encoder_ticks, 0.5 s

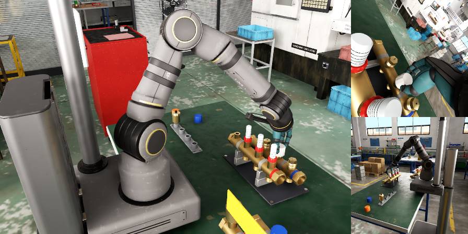R joints -26 24 -39 118 79 32 -95, 503 2 104, -1 0 -100, 91 40 -1, 27, tips 10 18 104, 21 57 106, 5 57 105. Torso joints 591. Base. Camera -75 -594 620, 32 83 -46, 93 -37 -4
1747,2326,1607,3385,2943,2418,963,27,10,18,104,21,57,106,5,57,105,591,0,0,2048

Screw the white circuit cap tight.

1255,2579,1206,3414,2744,2303,1940,12,16,42,96,18,42,101,5,47,101,591,0,0,2048
